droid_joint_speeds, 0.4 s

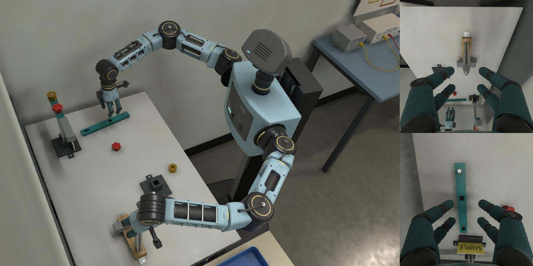R joints 101 49 -112 77 101 -78 -81, 552 -321 906, -1 1 -100, -29 96 1, 42, tips 19 -29 131, 19 29 131, -19 29 131, -19 -29 131. L joints 96 50 -78 64 -77 98 28, 571 319 1055, 5 -30 -95, 98 18 0, 42, tips 19 29 131, 19 -29 131, -19 -29 131, -19 29 131. Torso joints 669. Base. Camera 698 829 2125, -30 -58 -76, -94 33 12

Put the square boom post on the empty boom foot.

[-0.08, -0.01, 0.01, -0.07, -0.02, 0.06, -0.06, 0.62, 0.000, 0.000, 0.000, 0.000, 0.000, 0.000, 0.000, 0.000, 0.000, 0.000, 0.000, 0.000, 0.00, 0.00, 0.00, 0.00, 0.00, 0.00, 0.00, 0.62, 0.000, 0.000, 0.000, 0.000, 0.000, 0.000, 0.000, 0.000, 0.000, 0.000, 0.000, 0.000, 0.000, 0.000, 0.000, 0.000]
